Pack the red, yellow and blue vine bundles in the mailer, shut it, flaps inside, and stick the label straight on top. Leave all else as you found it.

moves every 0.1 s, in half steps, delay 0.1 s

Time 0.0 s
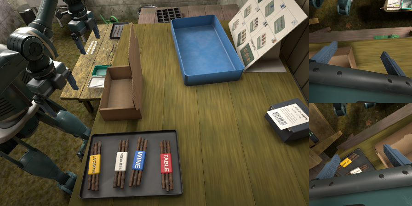C551 R414616355501600500536500593110e380575289 L417621438499600500536500593110e376577499

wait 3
L502500502498500500500
L503498506496502500500
L505498509494502499500e493516509
L505500509494504499500e493516509
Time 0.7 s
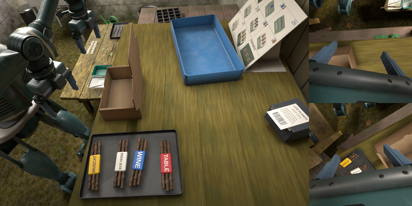C551 R414616355501600500536500593110e380575289 L418620439500600498537502593110e376579500

L505500509492504499500e491520511
L507500511490506499500e491526513
L509500513490506497500
L509500513490508497500
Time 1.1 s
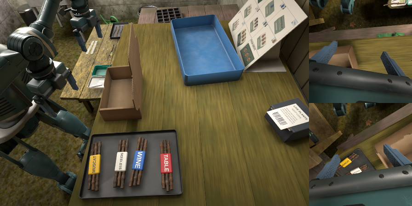C551 R414616355501600500536500593110e380575289 L419620441500600492540508591110e374583502

L509502511488510497500
L511502509486512499500e501542514
L513504507486514497500e509546511
L514504505488516497500e513544509
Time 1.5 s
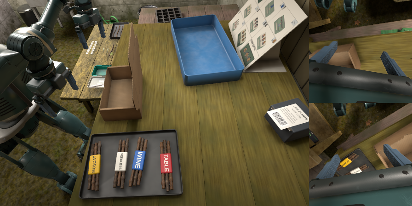C551 R414616355501600500536500593110e380575289 L421621443501598482547515587110e373591505

L514504503488518497500e513542507
L516504500488522495500e518544506
L518506496488524495500e524542502
L519504494490524495500e528536499
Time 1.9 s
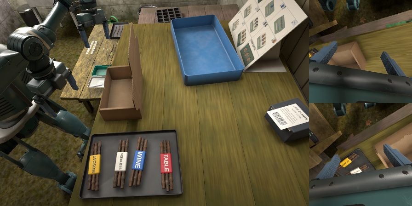C551 R414617355501600500536500593110e380575289 L424622443501596473560521578110e376600507

L521502492491526493500e530532497
L521500488493528491500e535530495
L522498484495530491500e537522493
L520498484497530492500e539514492
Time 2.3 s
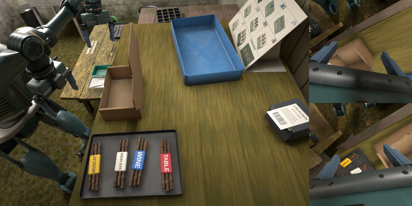C551 R414616355501600500536500593110e380575289 L429622441500594467575522563110e383607506

L520494484499530492500e539508490
L520492482501530490500e538502485
L520490482503530488500e538498485
L520488484505528488500e536494483
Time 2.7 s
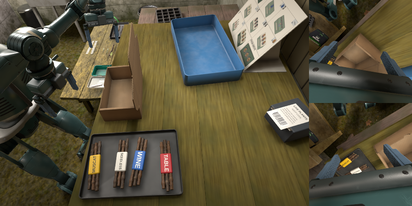C551 R414616355501600500536500593110e380575289 L433621437498594467588517544110e391609503

L519486488507526489500e536492481
Re498498500 L519484490509526489500e528478485
L517482492509524489500e522472484
L517476492511524487500e520462484
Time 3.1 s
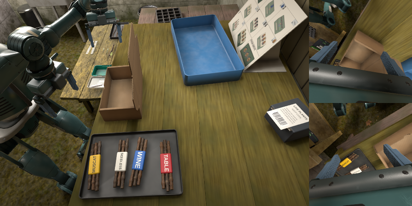C551 R414617355501600500536500593110e380574289 L437618435499596471595509529110e398607500

L519472494513524487500e517460486
L514476497513520487500e513466487
L512480503511516491500e509476491
L510480503511512491500e507474491
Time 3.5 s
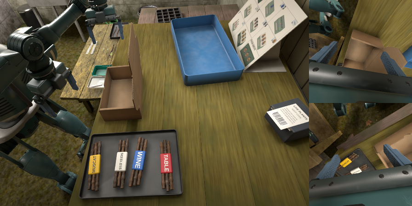C551 R414616355501600500536500593110e379574289 L440613434504598479599499513110e401601497

L510482503511510493500e505476492
L508484505511510493500e501476494
L506486505509508495500e498478496
L504486504507506495500e498482496
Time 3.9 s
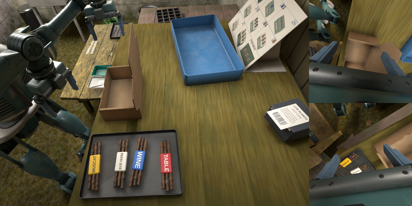C551 R414617355501600500536500593110e379574289 L442610435508599486600493505110e402595496

L504488504504504496500e498488498
L504492504504502496500e498490498
L502496502502502498500
L500498500
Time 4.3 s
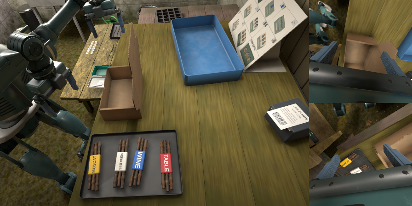C551 R414616355501600500536500593110e379574289 L443608436510599490599490502110e402592495

hold
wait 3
R500500498 L502500496 B500500502
R498500496500502500500 L505500494500502500500 B500500504
R499500494 L505500492 B500499505
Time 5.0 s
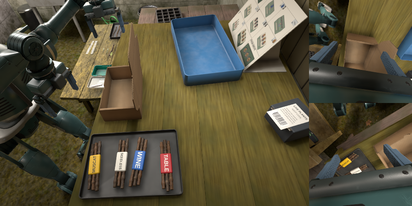C551 R414616355501600500535500594110e379574289 L443607435510599489599490502110e402592495

R499500494500502500500 L505500490500502500500 B500499506
R497500492500504500500 L507500489500504500500 B500499508
R497500490500506500500 L509500487 B500499510
R497500490500506500500 L509500485500504500500 B500499512
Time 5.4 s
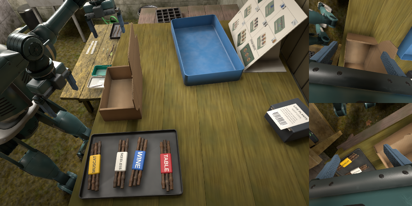C551 R414616355501600500536500593110e380574289 L443607435510599489600490501110e400591495

R495500487500504500500 L510500481500506500500 B500498513
R495500485500504500500 L512500479500506500500 B500498515
R496500484500506500500 L514500477500506500500 B500498516
R496500484500508500500 L514498475500508498500 B500498517
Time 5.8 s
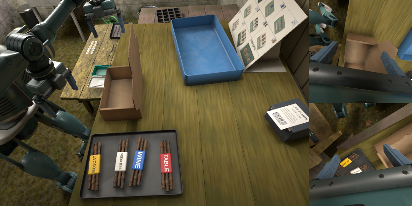C551 R414616355501600500535499594110e382575288 L443607435510599490600490502110e398588495

R496500484500508500500 L516500475500508498500 B500498518
R494500481500508500500 L517500473500508500500 B500498520
R494500479500508500500 L517500471500508500500 B499498521
R494500479500508500500 L517500469500508500500 B499498522
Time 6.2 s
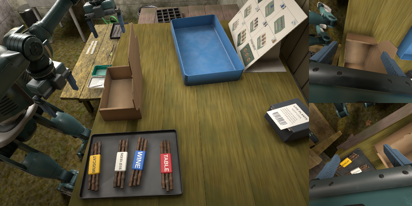C551 R414617355501600500536499593110e385575286 L443607435510599490600490501110e395585494

R492500477500510500500 L517500469500508500500 B500497522
R492500477500510500500 L519500468500510500500 B500497523
R494500477500510500500 L521500468500510500500e518480478 B500497524
R492498477500510500500 L519500468500510500500e518478476 B500498525
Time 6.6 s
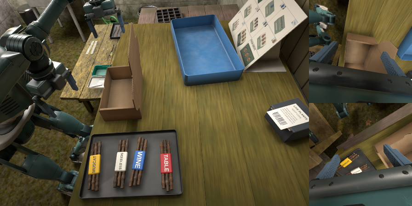C551 R414617355501600500536499593110e389575285 L443607435510599490600490501110e392582493

R492498477500510502500 L519500468500510500500 B500497525
R492500475500510502500 L521500464500510500500 B500497525
R492500475500510500500 L521498464500510498500 B500497525
R492500475498510500500 L519500464500510498500 B500497525
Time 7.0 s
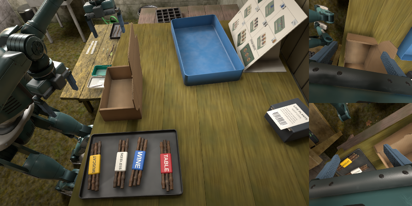C551 R414616355501600500536499593110e393576284 L443607435510599490600490502110e387578491

R492500477498510500500 L521500466500510500500 B500497525
R494500475500510500500 L521500466500510500500 B500497525
R494500475500508500500 L521500466500510500500 B500497525
R492500477500508500500 L519500468500510500500 B500497525
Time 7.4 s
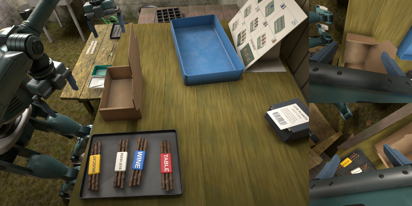C551 R414616355501600500536500593110e397576283 L443607435510599490599490501110e384576489

R492500479500510500500 L519500468500510500500 B500498524
R492500477500510500500 L519500468498508500500e518488478 B499498523
R494500479500510500500 L519502470498508500500 B499498522
R494500479500508500500 L517498469500508498500 B500497522
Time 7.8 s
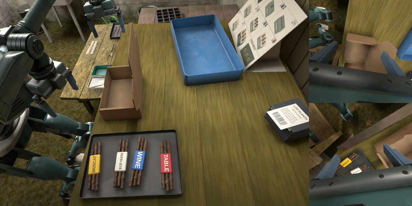C551 R414616355501600500536500593110e401577283 L443608436510599489600490502110e381574487

R494500481500508500500 L517500471500508500500 B500497521
R496500482500508500500 L517500473500508500500 B500498520
R494500481500508500500 L514500475500508500500 B500498518
R494500483500506500500 L514500477500506500500 B500498517
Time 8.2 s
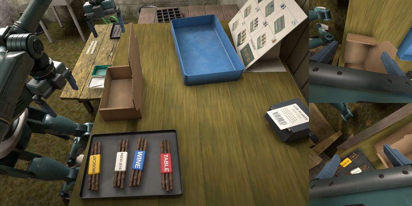C551 R414617355501600500536499593110e405577282 L442607436510599490600490502110e379573484

R495500485500506500500e487496487 L514500477500506500500 B500498516
R497500486500506500500 L512500479500506498500 B500498515
R497498488 L510500483500506500500 B500499513
R497500490500504502500 L509500485500504500500 B500499511
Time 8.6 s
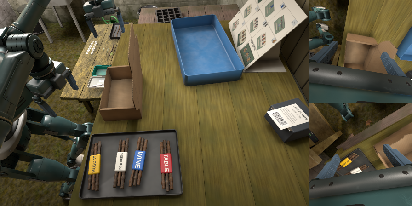C551 R414617355501600500536499593110e407577282 L442607436510599490599490502110e377573482

R497500492500504500500 L509500487500504500500 B500499510
R497500492500504500500 L507500489 B500499509
R499500492 L505500490500502500500 B500499507
R498500496500502500500 L505500494500502500500e501492494 B500499505
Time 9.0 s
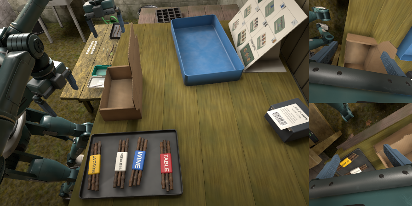C551 R414616355501600500535499594110e409578282 L442607436510599490599490502110e376572481

L502500496
R500500498 B500500501
hold
R500500500
L500500500
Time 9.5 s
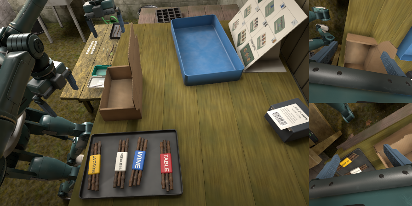C551 R414616355501600500535499594110e410578282 L442607436510599490599490502110e376571480

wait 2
R515504493500506500460 L514498499500500500460
R532508485500512500460 L534494499500500500460
R557514471500522500460 L562492498500500500460
R578520461500532500460 L585488498500500500460
